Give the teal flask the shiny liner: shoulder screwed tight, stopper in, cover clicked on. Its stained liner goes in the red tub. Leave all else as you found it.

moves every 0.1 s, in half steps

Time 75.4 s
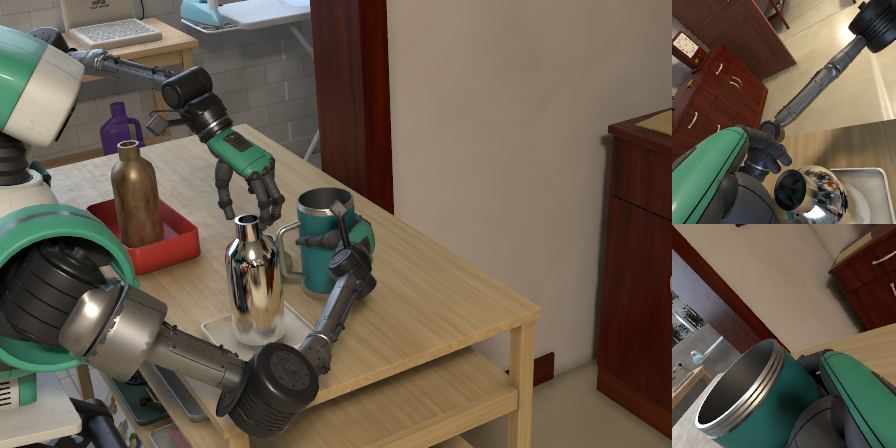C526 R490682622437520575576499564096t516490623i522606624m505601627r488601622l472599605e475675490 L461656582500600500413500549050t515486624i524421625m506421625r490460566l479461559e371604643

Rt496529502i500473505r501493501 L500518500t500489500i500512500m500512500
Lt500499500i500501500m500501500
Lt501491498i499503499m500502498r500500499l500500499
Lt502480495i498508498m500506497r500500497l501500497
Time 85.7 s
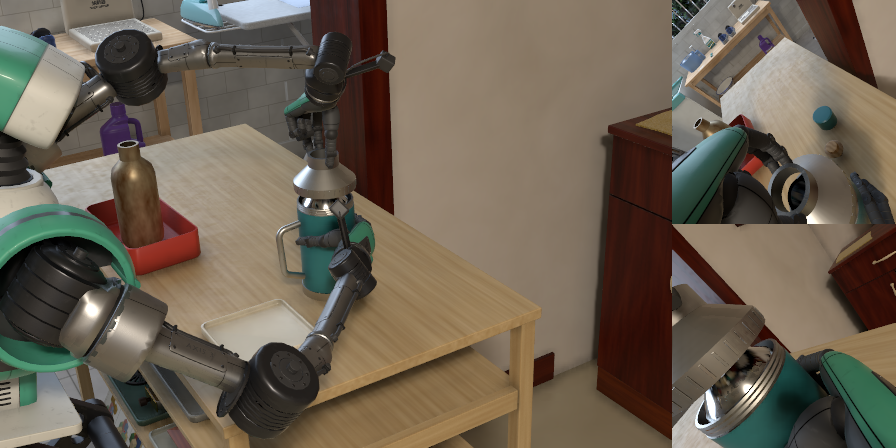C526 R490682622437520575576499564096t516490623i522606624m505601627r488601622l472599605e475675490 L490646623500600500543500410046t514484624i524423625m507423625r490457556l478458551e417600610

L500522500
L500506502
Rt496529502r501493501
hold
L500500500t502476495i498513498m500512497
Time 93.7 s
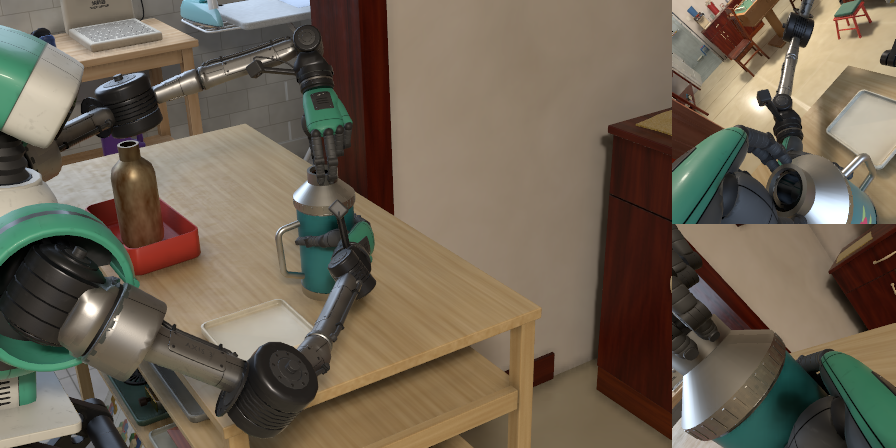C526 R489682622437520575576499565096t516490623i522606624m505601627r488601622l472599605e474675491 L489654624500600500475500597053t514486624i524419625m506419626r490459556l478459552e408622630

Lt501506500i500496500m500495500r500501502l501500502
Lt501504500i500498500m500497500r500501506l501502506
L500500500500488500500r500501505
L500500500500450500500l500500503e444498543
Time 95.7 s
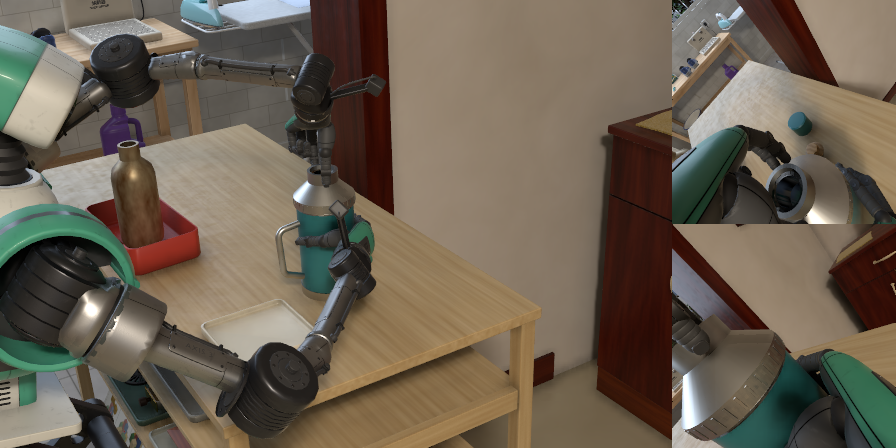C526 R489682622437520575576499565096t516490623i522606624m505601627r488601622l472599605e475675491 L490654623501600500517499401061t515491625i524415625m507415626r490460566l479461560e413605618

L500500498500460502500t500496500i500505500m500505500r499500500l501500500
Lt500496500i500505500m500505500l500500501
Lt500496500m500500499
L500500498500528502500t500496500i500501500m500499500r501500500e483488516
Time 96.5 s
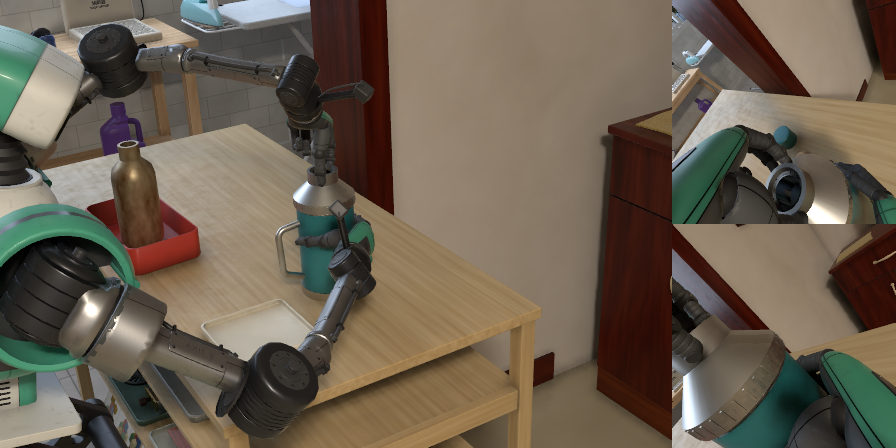C526 R489682622437520575576499564096t516490623i522606624m505601627r488601622l472599605e474675491 L490654623500600500480500402046t517483624i524422626m506422625r490460564l479461558e404600626

L496502502500612500500i498521496m500519495r500500497l501500497
L496502502500610500500t501466490i499519496m500517496r500500497
L496502502498610500500t500471492i499516497m500515496r500500497l500500498e430538550
L498502504498608500500t499476494i499514498m500513497r500499497l500500498
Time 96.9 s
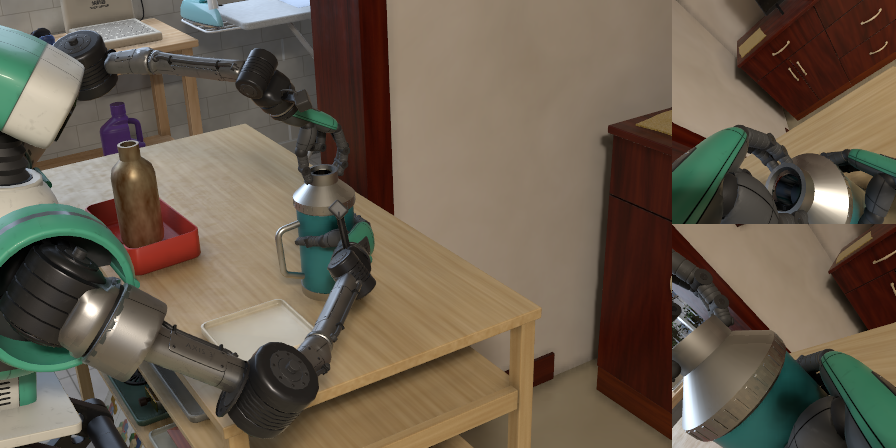C526 R489682622437520575576499564096t516490623i522606624m505601627r489601622l472599605e475675490 L489654623499600501414500449046t517482625i524422626m506421625r490460560l479461555e388606639

L498502504498604498500t498481496i498512498m500511498l500500498e462538527
L500502504496598498500t498485497i499510499m500509498r500499498l500499498
L500500504498596500500t499486498i499509499
L501500506498598500500t499486498m500508499r499499498l500499499e530564503
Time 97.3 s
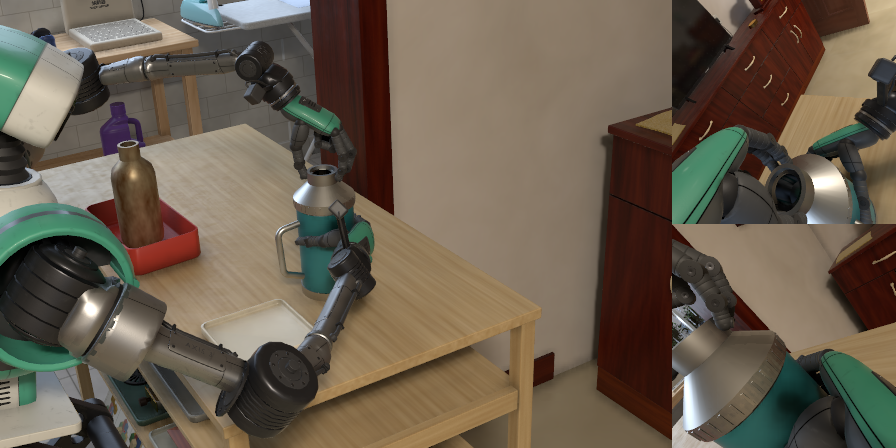C526 R489682622437520575576499564096t516490623i522606624m505601627r489601622l472599605e474674491 L489654623500600501402499521047t515484625i524422626m506421625r490459558l479460552e384615643

L503500506498604500500t500482497i499510498m500509498l500499499
L503500506498608500500t500479496i499511498m500510498r500499499
L502498504498606500500t500478495m500511497r500498499l500499499
L504500502498600500500r500499500e601498435
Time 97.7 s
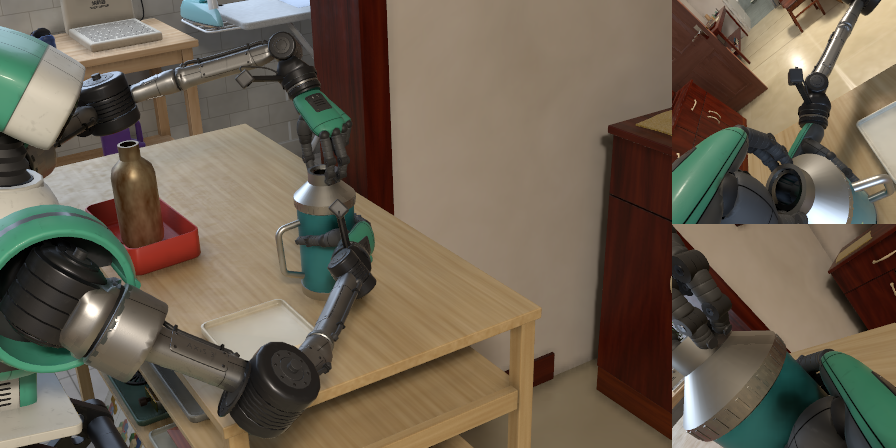C526 R490682623437520575577500564096t517490623i522606624m505601627r489601622l472599605e475674491 L489655624500600501445499584047t516484625i525423625m507422625r490458556l478459551e399623638

L502498500498572500500t500490498i499505499m500505499
L502498500498532500500t500501500i499500500m499500500r500501500l500501501
L500498502t500501500i500499500m500499500r500501500
L500498502500498502500t499502500i500498500m500498500
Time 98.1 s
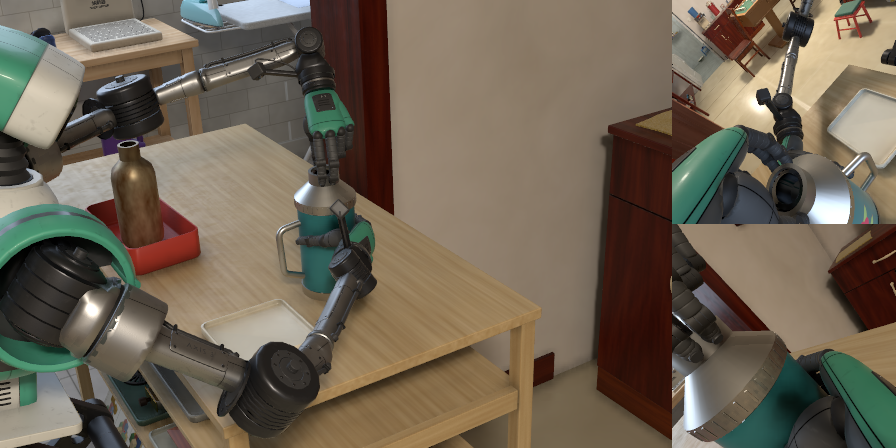C526 R490682622437520575576500565096t516490623i522606624m505601627r489601622l472599605e475674491 L489655624501600500475500597050t517486625i524421625m506421625r490458556l478459551e408622630

L500500502500470502500t499502500i500498500m500498500e468496525
L500500500500432502500t499503500i500497500m500497500
L496500500500404500500t499506500i500495500m500495500r500501502l501501503
L494502501500392500500t499505500m500497500r500501506e402488551
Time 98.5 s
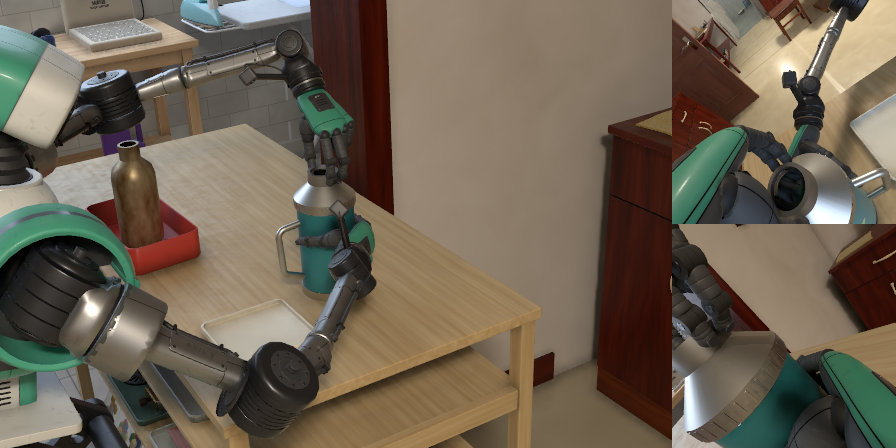C526 R489682622437520575576499564096t516490623i522606624m505601627r489601622l472599605e474674491 L489655624499600501436499577057t516489625i524417625m507417625r490459557l478460552e396622639

L496500498498392500500t499503500i499498500m500498500r500500505
L500500496498398498500r500500503l501501505
L502502496500400498500t500499500r500500502e466460505
L500502498500400500500r500500502
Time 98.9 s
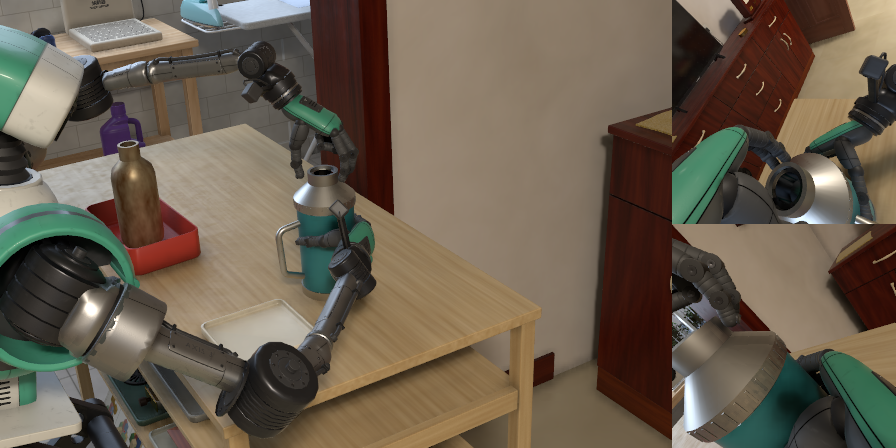C526 R489682622437520575576499564096t516490623i522606624m505601627r489601622l472599605e475675491 L489655624500600500401500511062t515492625i524415625m507415625r490459562l479461558e384615643

L500500500500398500500r500500502
L502498500502396500500r500500502l500500501
L502500500502392502500r500500502e557460463
L502500498502388502500r500500502
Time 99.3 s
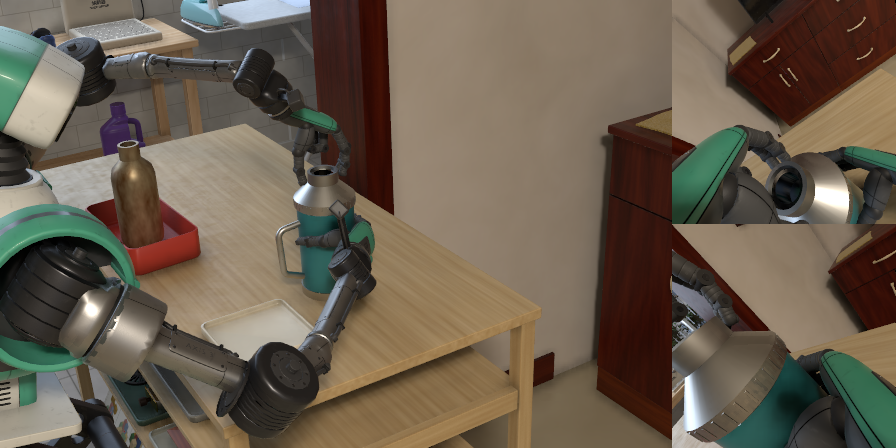C526 R489682622437520575576499564096t516490623i522606624m505601627r489601622l472599605e475675491 L489655623500600499422499438061t515491625i524415625m507415625r490460565l479461559e389607638

L504498500502388502500e583470440
L504500500502388502500
L502498500502388502500t500498500i500502500m500502500
L502500498502388502500t500496500e590514424
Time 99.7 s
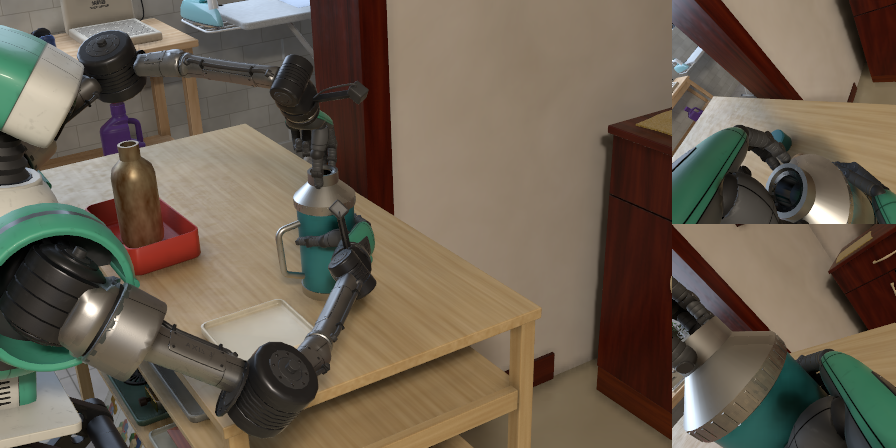C526 R490682622437520575576499564096t516490623i522606624m505601627r489601622l472599605e474674491 L489655623501600499494499400060t515491625i524416625m507415625r490460566l479461559e406604625

L502500498502394502500t501486499i500507500m500507499r500500498l500499498
L502500496500432502500t500497500i500504500m500504500r500501500l500499500
L500500498500474502500t500495500i500508500m500508500r500500501
L498500500t500495500i500503500m500504500r500500501
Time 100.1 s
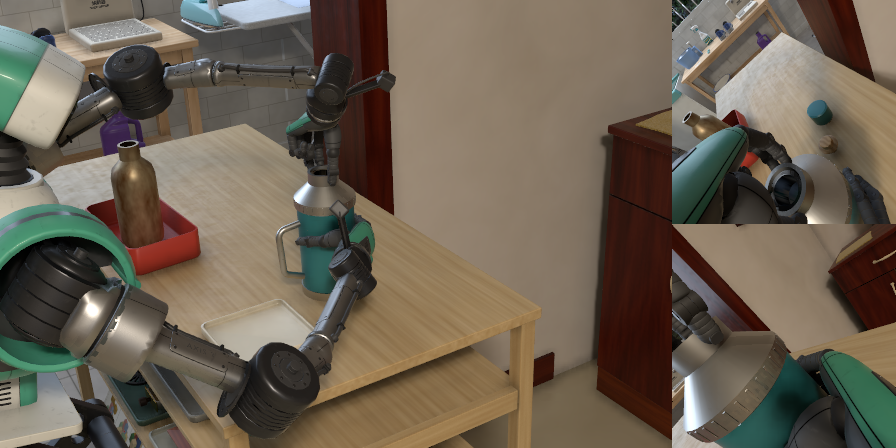C526 R490682622437520575576499565096t516490623i522606624m505601627r489601622l472599605e475674491 L490655623501600500544500410050t515485624i524421626m507419625r490460566l479461559e417607615

Lt502479496i499509499m499510498r500499498l500500498
Lt503465490i498515497m499515495r500500497
Lt504462488i498518496m499518494r500500497l501500497
L500500500498506500500t504461487i498520496m500520494r500500497l501499498
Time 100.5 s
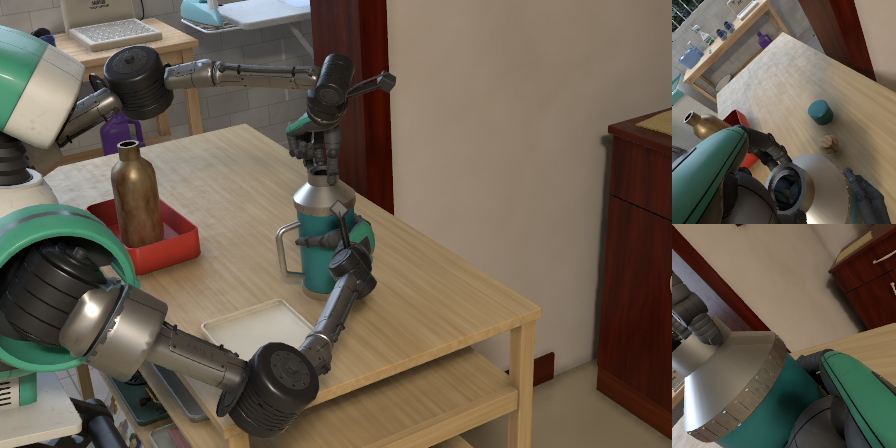C526 R490682622437520575576499565096t516490623i522606624m505601627r489601622l472599605e475675491 L490655623500600500544500410046t515482624i524422625m506421625r490460563l479460557e417608614

L498500500498540500500r500500497l501499498e472480527
L498500500500580500500t503462487m500520494r500500497l500500498
L496502502500602500500r500500497l500500498
L496502502500606500500e420492569
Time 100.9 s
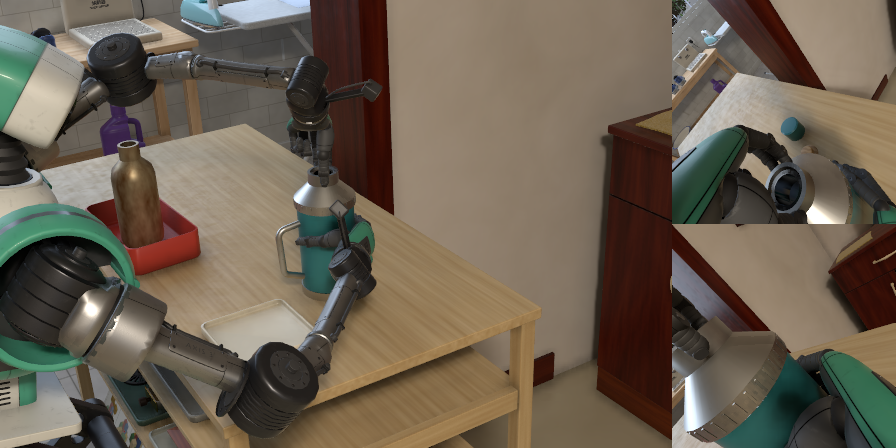C526 R490682622437520575576499564096t516490623i522606624m505601627r489601622l472599605e474674491 L490655623500600500495500400046t516482624i524422625m506421625r490460560l479460554e407604624

L496502502500606500500i498520496r500499497l500499498
L498502502498606500500e421514559
L498502504498606500500
L498502504498608500500t502462487r499499499l500499498
